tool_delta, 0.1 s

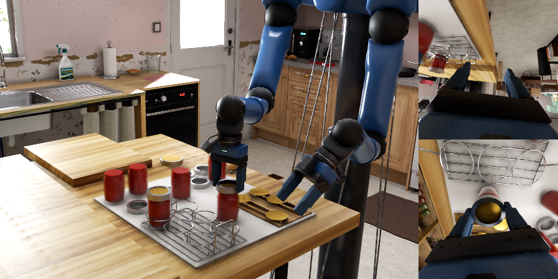R 63 549 1312, 0 100 0, -83 0 56, 69. L 211 517 1131, -63 73 -25, 37 0 -93, 77. Base. Camera 669, 0 30 95, 100 -1 0

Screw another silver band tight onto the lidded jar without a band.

R500500503500500502495 L500500500 B500500500
